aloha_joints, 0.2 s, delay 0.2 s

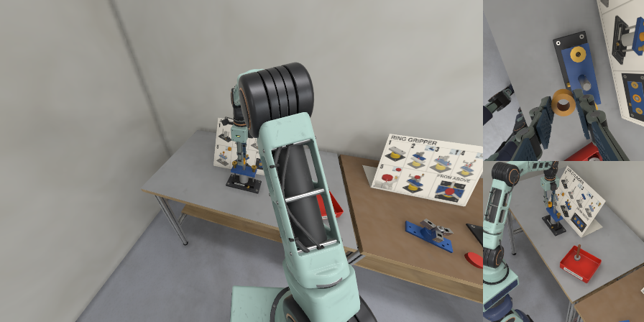R joints -27 36 -17 80 10 66 114, 570 156 227, -1 -1 -100, 97 -25 0, 31. Torso joints 424. Base. Camera 4 138 717, 75 3 -67, 4 -100 0
[-0.477, 0.623, -0.291, 1.402, 0.173, 1.152, 1.993, 0.22, 0.424, 0.000, 0.000, 0.000]

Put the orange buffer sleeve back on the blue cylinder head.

[-0.421, 0.734, -0.284, 1.266, 0.193, 1.171, 1.959, 0.18, 0.424, 0.000, 0.000, 0.000]
